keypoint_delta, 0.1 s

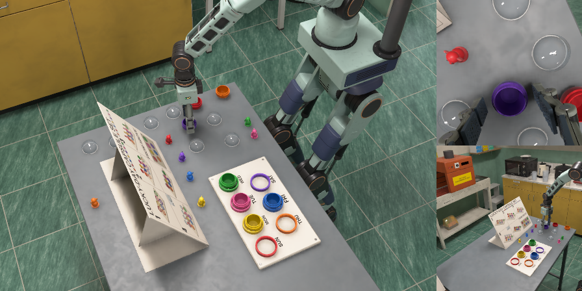R -102 1321 1167, 1 100 0, -18 0 98, 67. Base. Camera 2160, 0 78 62, 100 0 0

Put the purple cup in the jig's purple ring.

R500502500500500500500501500 B500500500
